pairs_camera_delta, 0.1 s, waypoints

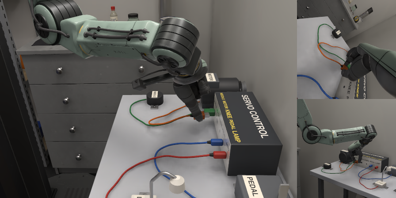R 123 30 696, 39 80 45, 4 -50 86, 6, tips 19 38 148, 21 72 150, 8 54 77, -14 51 68. Base. Camera 430, -5 -88 -48

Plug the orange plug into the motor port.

position x=+12 y=+16 z=+3 rotation rx=-0.1 ry=+0.6 rz=+0.3 grip=-6 thumb thumb_x=+2 thumb_y=+11 thumb_z=-3 index index_x=+2 index_y=-11 index_z=-4 middle middle_x=+0 middle_y=+0 middle_z=+0 ring ring_x=+0 ring_y=-1 ring_z=+0 | base forward=+0 left=+0 turn_left=+0.0
